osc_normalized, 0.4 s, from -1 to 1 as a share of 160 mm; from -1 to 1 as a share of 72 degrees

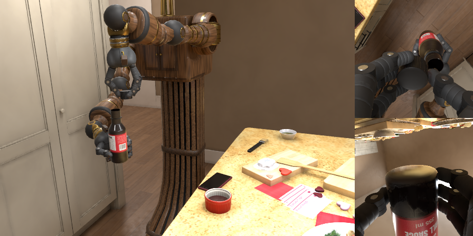R 757 136 166, 52 85 -8, -86 52 0, 52, tips 0 -36 144, 23 34 146, 0 33 146, -23 33 147. L 753 180 384, -6 1 -100, 58 -81 -4, 32, tips 0 24 144, 23 -9 146, 0 -25 146, -23 -12 147. Camera 1602 759 597, -87 -40 -29, -41 91 -3

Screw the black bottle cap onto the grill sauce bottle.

[-0.003, -0.008, 0.000, 0.000, 0.000, -0.001, 0.41, 0.000, 0.000, 0.000, 0.000, 0.000, 0.000, 0.000, 0.000, 0.000, 0.000, 0.000, 0.000, 0.006, -0.327, -0.005, 0.003, -0.031, 0.338, 0.73, 0.000, 0.000, 0.000, 0.000, 0.000, 0.000, 0.000, 0.006, -0.006, 0.000, 0.000, 0.000]
